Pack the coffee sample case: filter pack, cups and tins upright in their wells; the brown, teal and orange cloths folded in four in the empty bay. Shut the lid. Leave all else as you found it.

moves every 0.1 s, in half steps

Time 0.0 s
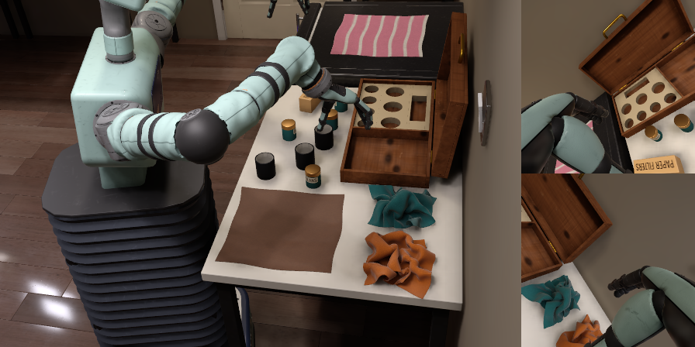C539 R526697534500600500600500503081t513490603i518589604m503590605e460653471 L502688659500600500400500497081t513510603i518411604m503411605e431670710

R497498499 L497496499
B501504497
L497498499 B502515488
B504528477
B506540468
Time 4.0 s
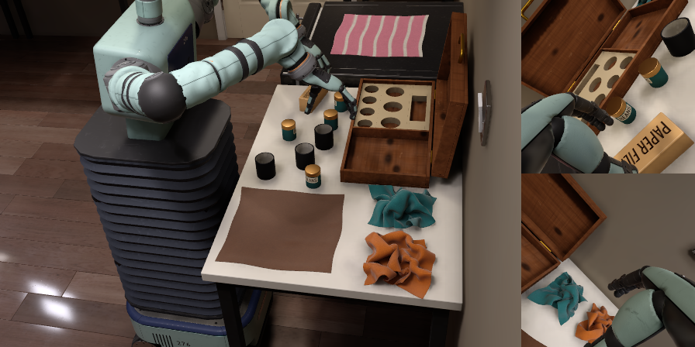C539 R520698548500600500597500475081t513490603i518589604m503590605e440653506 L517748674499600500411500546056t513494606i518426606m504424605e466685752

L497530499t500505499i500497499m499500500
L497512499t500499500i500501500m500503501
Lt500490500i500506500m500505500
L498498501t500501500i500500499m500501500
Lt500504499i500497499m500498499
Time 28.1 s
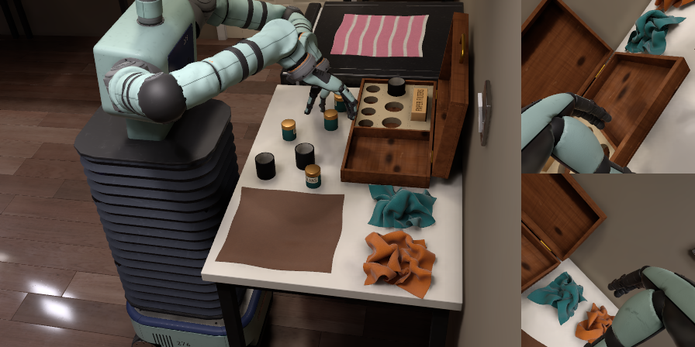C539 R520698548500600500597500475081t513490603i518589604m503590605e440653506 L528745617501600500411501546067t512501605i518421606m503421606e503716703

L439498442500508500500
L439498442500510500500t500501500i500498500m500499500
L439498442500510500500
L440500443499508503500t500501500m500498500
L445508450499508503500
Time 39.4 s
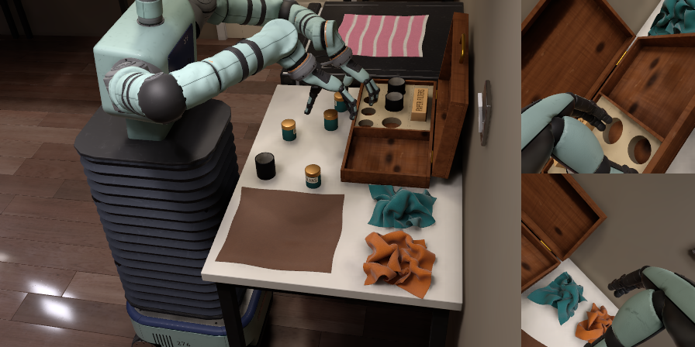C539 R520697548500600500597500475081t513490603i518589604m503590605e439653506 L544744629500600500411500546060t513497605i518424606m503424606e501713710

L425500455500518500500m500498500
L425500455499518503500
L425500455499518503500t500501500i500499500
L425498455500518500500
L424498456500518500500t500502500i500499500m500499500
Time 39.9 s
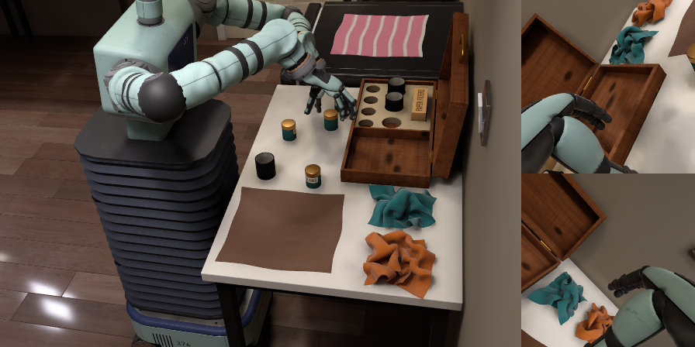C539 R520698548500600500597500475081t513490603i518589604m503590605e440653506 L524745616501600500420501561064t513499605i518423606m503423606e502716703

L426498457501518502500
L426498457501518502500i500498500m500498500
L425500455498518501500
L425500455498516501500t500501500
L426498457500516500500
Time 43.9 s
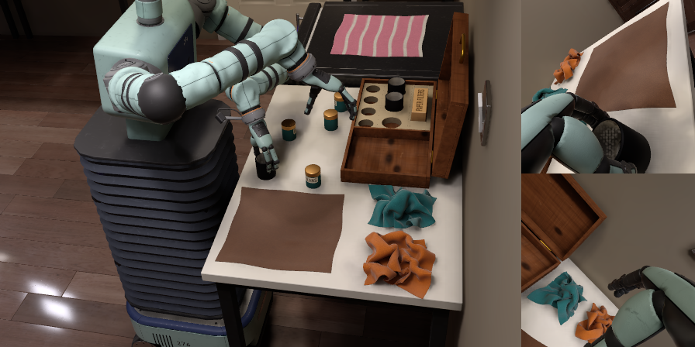C539 R520698548500600500597500475081t513490603i518589604m503590605e440653506 L479761589500600500447500585045t513491605i518434605m503433605e497731675

Lt501482498i500512498m500507499
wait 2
L498486501i499511498
L498472501
L498454501
L499440503
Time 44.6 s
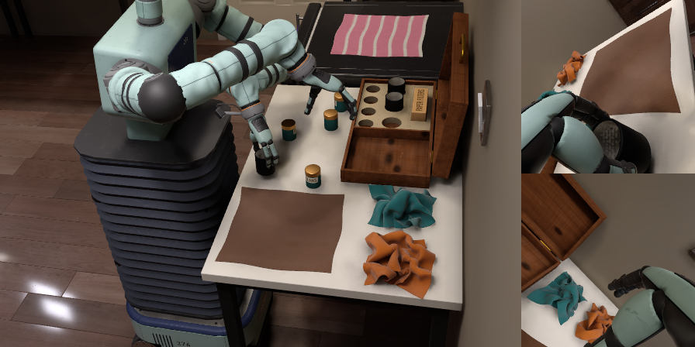C539 R520698548500600500597500475081t513490603i518589604m503590605e440653506 L479756589500600500447500585044t513491605i518434605m503434605e499728674

L508436507
L522442511
L540460520500492500500
L559480528500482500500
L571492533500478500500e505494545
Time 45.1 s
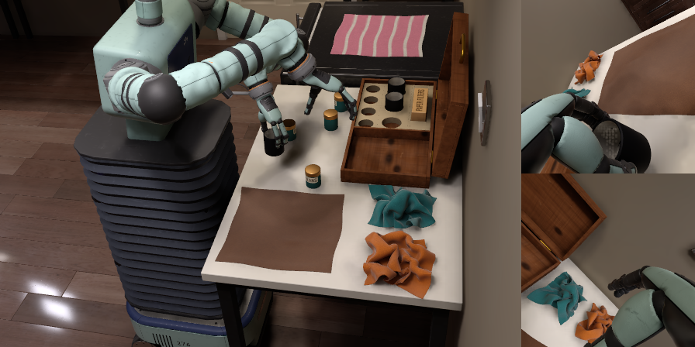C539 R520698548500600500597500475081t513490603i518589604m503590605e440653506 L488744592500600500442500581044t513491605i518434605m503434605e504720677

L577496537500478500500e501498546
L580496538501480497500
L579496536501480497500
L579498536500478500500
L577498537500480500500
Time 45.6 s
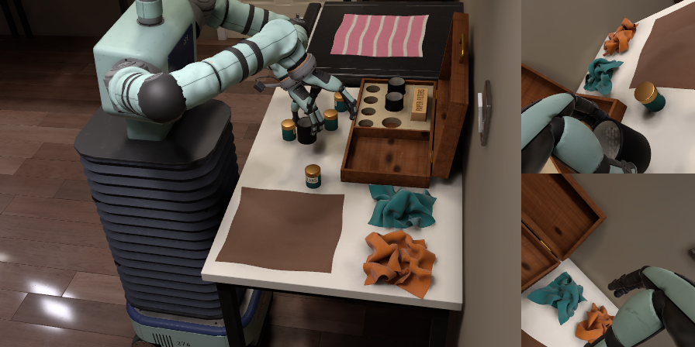C539 R520698548500600500597500475081t513490603i518589604m503590605e439653506 L510744602499600500427500568044t513491605i518434605m503434605e504718689

L578496539499480498500
L580496538499480498500
L579496536501480497500
L579496536502478499500
L579496536500478500500
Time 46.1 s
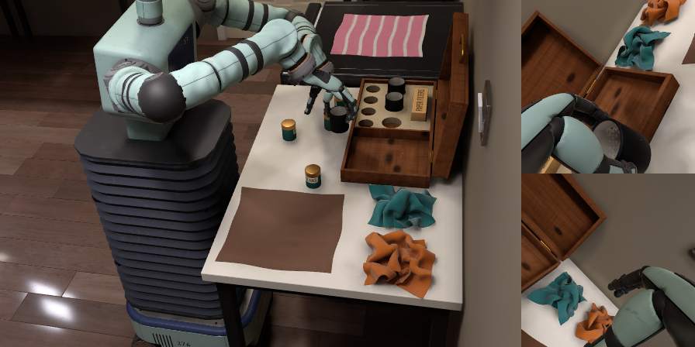C539 R520698548500600500597500475081t513490603i518589604m503590605e439653506 L533744612499600500415499552044t513491605i518434605m503434605e505715697

L579496536499480498500
L576496535499480498500
L576496535499480498500
L579494536501480497500
L576496535501480497500
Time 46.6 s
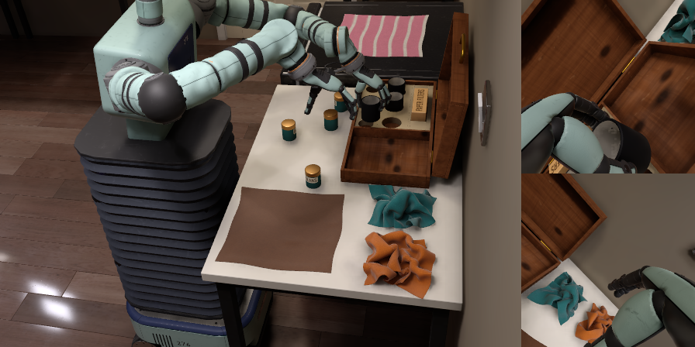C539 R520698548500600500597500475081t513490603i518589604m503590605e439653506 L556743621499600500406499535044t513491605i518434605m503434605e506713698

L565504530499480498500t500482498m501507499
L550510524499484498500
L535522516501490497500
L518534509
L506532504
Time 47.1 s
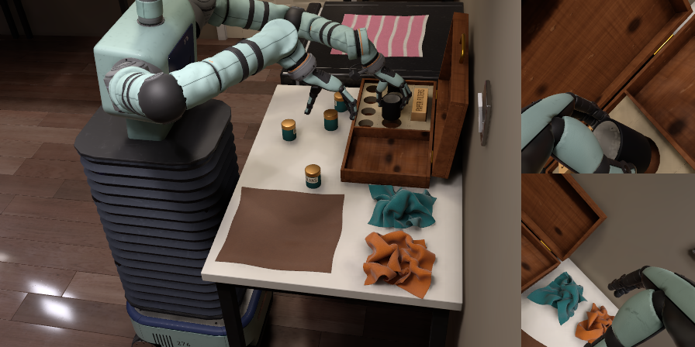C539 R520698548500600500597500475081t513490603i518589604m503590605e439653506 L569749627500600500403500523044t513491605i518435605m504434605e506713695

L500520500
L496508500
hold
hold
hold
L498498501
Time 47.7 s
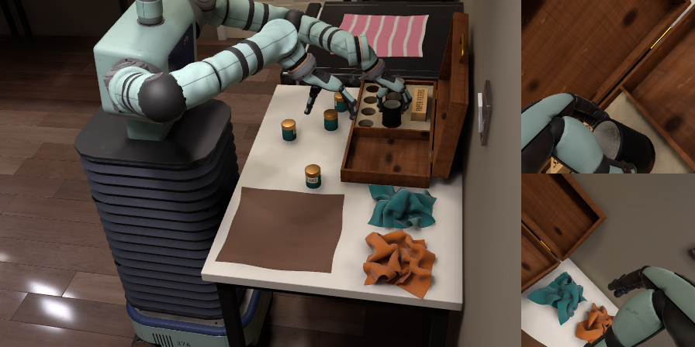C539 R520697548500600500597500475081t513490603i518589604m503590605e439653506 L569753627500600500403500523044t513491605i518435605m504434605e505715695

L498500501
L498502501
L498504501
L496504502
L496504502
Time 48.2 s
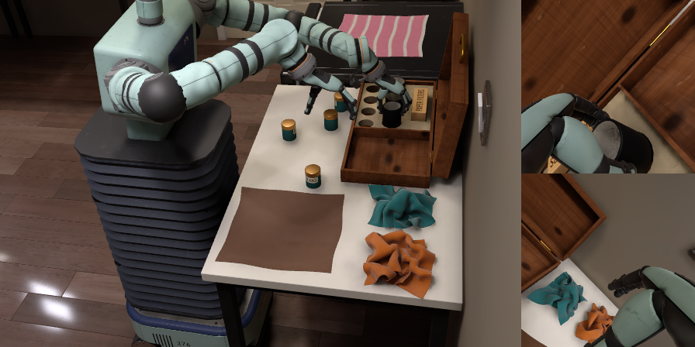C539 R520698548500600500597500475081t513490603i518589604m503590605e439653506 L569754627500600500403500523044t513491605i518435605m504434605e505716695

L498506501
L498506501
L498506501
L498508501
L496508502
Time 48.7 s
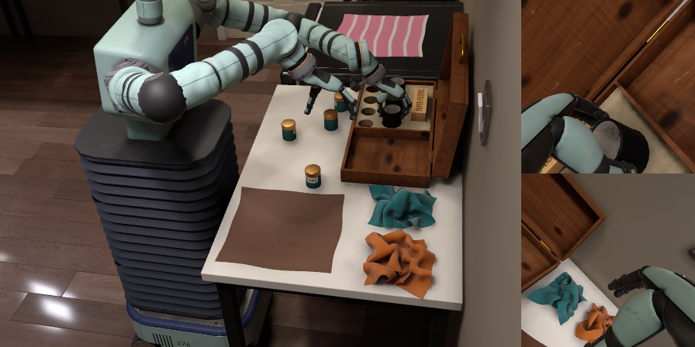C539 R520698548500600500597500475081t513490603i518589604m503590605e439653506 L569757627500600500403500523044t513491605i518435605m504434605e504717695

L496506502
L498506501
L498504501
L498500501t502482497
hold
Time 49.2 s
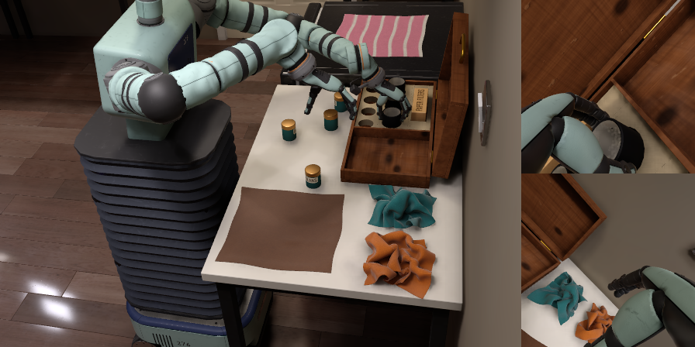C539 R520697548500600500597500475081t513490603i518589604m503590605e439653506 L569759627500600500403500523044t513491605i518435605m504434605e504718695

hold
L498500501t501491499i499505499m500504499
Lt499500500i500501500m500501500
Lt500501500i500499500m500499500
Lt500501500i500498500m500498500
Lt500501500i500498500m500497500
Lt500502500i500497500m500497500
